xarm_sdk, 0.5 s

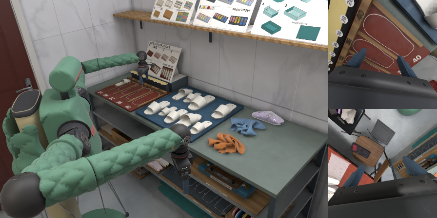R 491 -552 275, 0 0 -100, 0 100 0, 110. L 558 754 155, 0 1 -100, -61 -79 0, 87. Base. Camera 296 -1325 1043, 17 86 -49, 97 -23 -8
right.set_servo_cartesian([491.0, -552.0, 275.3, -180.0, -0.2, 180.0])
right.set_gripper_position(850)
left.set_servo_cartesian([557.9, 753.6, 155.0, -179.9, 0.4, -37.7])
left.set_gripper_position(674)
base.move(0.0, 0.0, 0.0)

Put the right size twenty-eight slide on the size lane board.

right.set_servo_cartesian([491.1, -552.1, 275.2, -180.1, -0.1, 180.0])
left.set_servo_cartesian([615.7, 607.4, 154.9, -179.9, 0.0, -65.4])
